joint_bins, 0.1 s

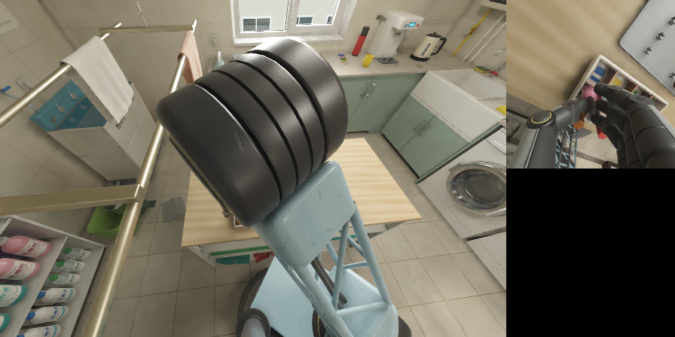R joints -85 32 -16 126 5 23 88, 252 478 93, 10 -4 -99, 93 -35 11, 13, tips 0 -18 175, 30 14 178, 0 18 179, -30 12 178. Torso joints 552. Base. Head 31 53. Camera 3 242 874, 51 31 -80, 51 -86 0

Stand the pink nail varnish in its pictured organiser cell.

128 129 128 128 128 127 128 0 128 128 128 128 128 128 128 128 128 128 128 128 128 128 128 128 128 128
